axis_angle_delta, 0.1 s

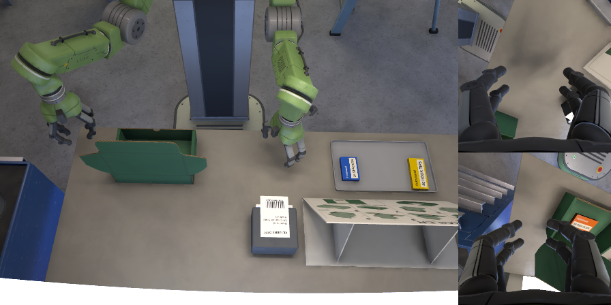R 434 -365 980, 13 4 -99, -33 94 0, 39, tips 18 -28 147, 18 28 146, -18 28 147, -18 -28 146. L 445 198 921, 0 -2 -100, 86 51 -1, 93, tips 18 55 147, 18 -55 147, -18 -54 147, -18 54 147. Base. Camera 960 51 1898, -45 0 -89, 0 100 0

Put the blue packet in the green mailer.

right position: 0.0 0.0 0.0; rotation: -0.72 0.69 -0.06 0.1; thumb: 0.0 0.0 0.0; index: 0.0 0.0 0.0; middle: 0.0 0.0 0.0; ring: 0.0 0.0 0.0
left position: 0.8 5.3 -0.6; rotation: 0.06 -0.06 -1.00 8.0; gripper: 9.2; thumb: 0.0 -0.1 0.0; index: 0.0 0.1 0.0; middle: 0.0 -0.1 0.0; ring: 0.0 -0.1 0.0
base: 0.0 0.0 0.0
